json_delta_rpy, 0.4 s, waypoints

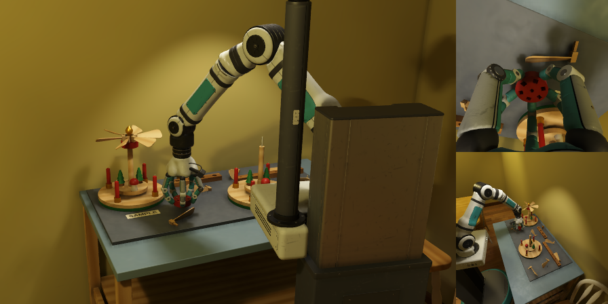R 466 365 62, 0 0 -100, 40 92 0, 53, tips 0 -34 146, 32 -10 146, 20 28 146, -20 28 146, -33 -11 146. Base. Camera -1111 563 772, 92 -20 -33, -21 -98 2

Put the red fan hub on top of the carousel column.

{"arm": {"position": {"x": 8.2, "y": -117.3, "z": 102.3}, "rotation": {"roll": 0.8, "pitch": -0.6, "yaw": 0.5}, "grip": 0.24, "thumb": {"thumb_x": 0.0, "thumb_y": 10.7, "thumb_z": -3.7}, "index": {"index_x": -13.8, "index_y": 4.5, "index_z": -5.5}, "middle": {"middle_x": -9.2, "middle_y": -13.1, "middle_z": -5.7}, "ring": {"ring_x": 9.1, "ring_y": -11.8, "ring_z": -5.4}, "little": {"little_x": 14.7, "little_y": 4.7, "little_z": -5.3}}, "base": {"forward": 0.0, "left": -0.1, "turn_left": 0.0}}
